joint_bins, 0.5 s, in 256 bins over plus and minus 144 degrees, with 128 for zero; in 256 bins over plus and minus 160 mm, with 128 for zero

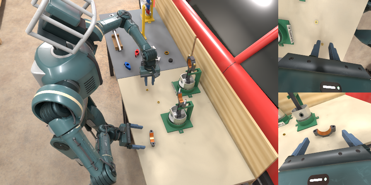R joints 43 32 -118 113 -41 -86 -68, 353 -76 53, 91 17 -37, 18 -98 -1, 110. L joints 64 63 -84 120 -109 77 -19, 373 246 132, 3 -5 -100, -97 -23 -1, 29. Torso joints 468. Base. Camera 392 -715 1170, -5 65 -76, 100 9 0

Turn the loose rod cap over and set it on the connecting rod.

128 128 128 128 128 128 128 254 127 135 128 126 129 127 121 66 128 128 128 128
